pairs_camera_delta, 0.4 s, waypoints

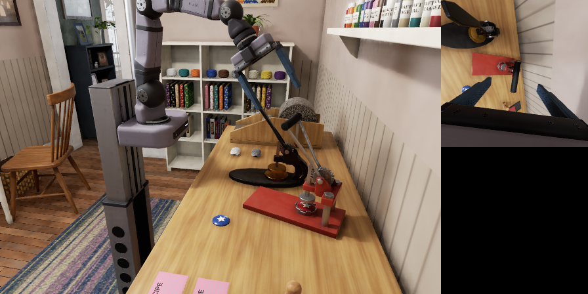R 165 -152 868, 49 87 5, 70 -36 -62, 128. Camera 559, 0 -93 -37

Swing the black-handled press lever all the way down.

done
